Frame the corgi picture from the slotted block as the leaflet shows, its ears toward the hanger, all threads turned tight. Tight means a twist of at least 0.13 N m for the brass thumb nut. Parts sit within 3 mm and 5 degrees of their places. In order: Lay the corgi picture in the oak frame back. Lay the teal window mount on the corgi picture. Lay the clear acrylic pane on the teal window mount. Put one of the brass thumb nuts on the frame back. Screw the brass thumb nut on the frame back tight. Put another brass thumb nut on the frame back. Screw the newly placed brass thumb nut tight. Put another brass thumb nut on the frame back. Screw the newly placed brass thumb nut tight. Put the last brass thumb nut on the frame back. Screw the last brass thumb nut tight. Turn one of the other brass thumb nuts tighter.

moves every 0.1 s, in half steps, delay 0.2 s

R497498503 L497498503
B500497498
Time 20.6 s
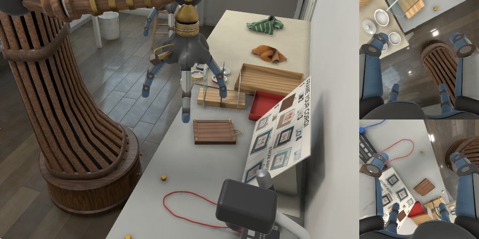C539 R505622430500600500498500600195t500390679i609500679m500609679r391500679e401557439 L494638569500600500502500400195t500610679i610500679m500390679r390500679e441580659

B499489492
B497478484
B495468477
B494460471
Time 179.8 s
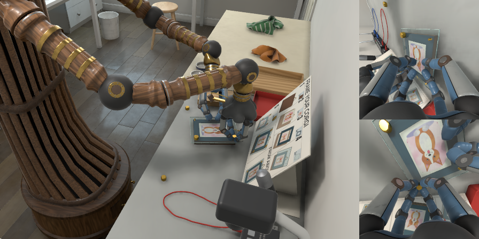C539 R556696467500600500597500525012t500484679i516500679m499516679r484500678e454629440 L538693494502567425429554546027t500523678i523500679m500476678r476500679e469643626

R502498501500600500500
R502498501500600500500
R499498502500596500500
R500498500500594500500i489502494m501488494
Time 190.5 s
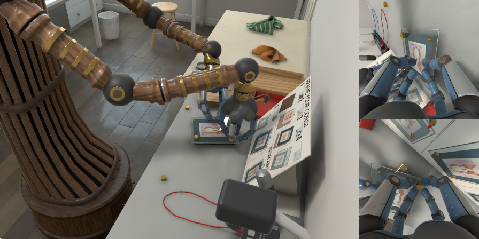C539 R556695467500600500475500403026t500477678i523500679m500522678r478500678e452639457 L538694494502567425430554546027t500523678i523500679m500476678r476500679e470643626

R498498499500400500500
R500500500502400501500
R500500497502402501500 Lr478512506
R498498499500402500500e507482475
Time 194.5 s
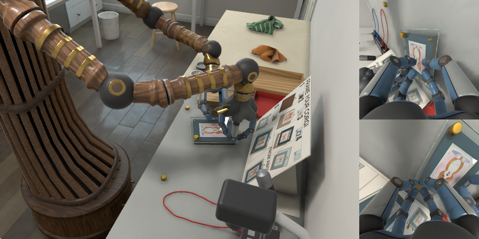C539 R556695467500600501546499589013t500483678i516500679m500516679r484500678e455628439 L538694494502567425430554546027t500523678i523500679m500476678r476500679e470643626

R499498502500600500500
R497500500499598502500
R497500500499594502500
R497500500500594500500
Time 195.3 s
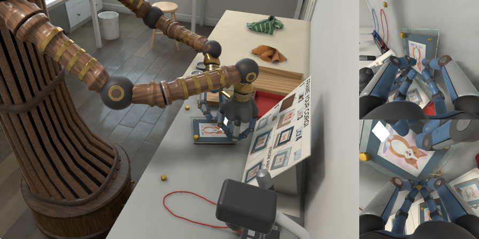C539 R556695467500600501595500470013t500483678i516500679m500516679r484500679e453634448 L538694494502567425430554546027t500523678i523500679m500476678r476500679e470643626

R499498502499600502500
R499498502498600499500e502506520
R497500500498602499500
R499498502500602500500i488502493r510499494
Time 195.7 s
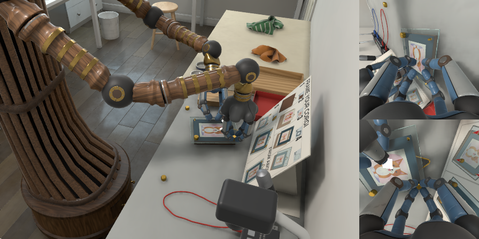C539 R556695467500600500539500408013t500483678i516500679m500516679r484500679e453637454 L538694494502567425430554546027t500523678i523500679m500476678r476500679e470643626

R499498502500600500500
R499500502500600500500
R499498502500600500500e504502521
R499498502500600500500
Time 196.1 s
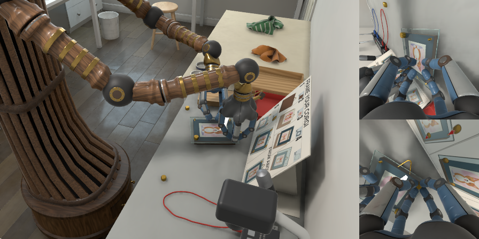C539 R556695467500600500473500404013t500483678i516500679m500516679r484500678e453639458 L538694494502567425430554546027t500523678i523500679m500476678r476500679e470643626

R499498502500600500500
R499498502500588500500
R499498502500550500500t499507496m500487493r509499496 Lt500509504
hold
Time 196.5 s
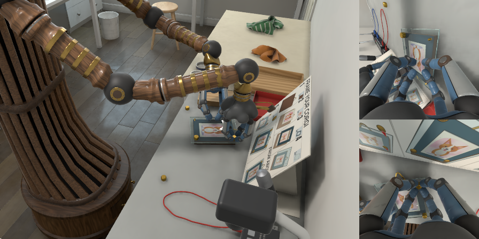C539 R556695467500600501414501449013t500483678i516500679m500516679r484500678e452640463 L538694494502567425430554546027t500523678i523500679m500476678r476500679e470643626

hold
Rt499507496i489501494m500488493
R500498500500494500500t500503498i495500497m500495497r504500498
R500498500500486500500t500499500i501500500m500501500r499500500
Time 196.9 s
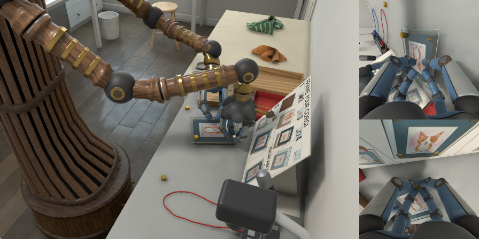C539 R556695467500600501405501470013t500483678i516500679m500515679r484500679e452641465 L538693494502567425430554546027t500523678i523500679m500476678r476500679e470643626

R500498500498474499500t500499500
R500498500498442499500t500498500i501500500m500501500r498500500e505490481
R500500500500412500500t500498500i502500500m500502500r498500500
R498500499500398500500t500496500i503499499m501503499r496500500
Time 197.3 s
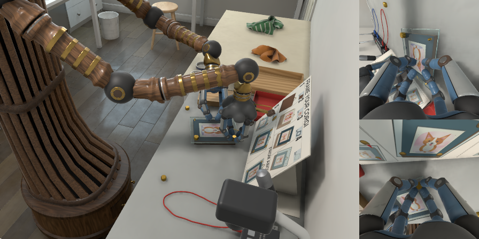C539 R556695467501600500411500454016t500482678i518501679m500518680r482500679e452640463 L538693494502567425430554546027t500523678i523500679m500476678r476500679e470643626

R498500499500396500500t500498500m501503499
R498500499502396501500
R498500499502396501500t500499500i502500500m500503500r498500500
R498500499500396500500e506486471
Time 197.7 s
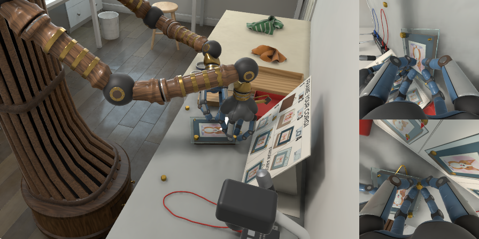C539 R556695467501600499458500409022t500479678i521500678m500520679r479500679e452639459 L538693494502567425430554546027t500523678i523500679m500476678r476500679e469643626

R500498497501396498500
R500498497503396500500
R497500500502398501500
R498500499500398500500
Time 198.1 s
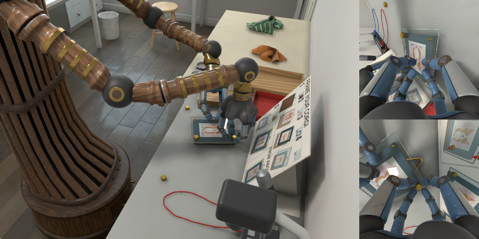C539 R556695467501600500545499411026t500478678i522500678m500523679r477500679e453637452 L538693494502567425430554546027t500523678i523500679m500476678r476500679e470643626

R500498500500396500500
R500498497500398500500e509478476
R498500499500400500500
R498500499502400501500
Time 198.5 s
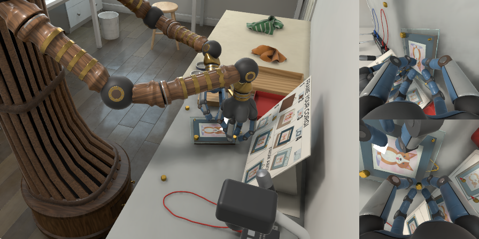C539 R556695467500600500595499468026t500478678i523500678m500523679r477500679e453634448 L538693494502567425430554546027t500523678i523500679m500476678r476500679e470643626

R499498502502400501500 Lr478512507
R498498499500402500500 Lt500508504
R498498499500402500500e508480478
R498498499500402500500
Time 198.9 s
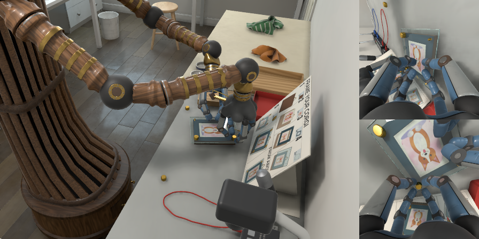C539 R556695467500600500591500542026t500478678i523500678m500523679r477500679e454631443 L538693494502567425430554546027t500523678i523500679m500476678r476500679e469643626

R498500499500402500500
R500500500502400501500 Lt500509504
R498500499502400501500
R498498499501402498500
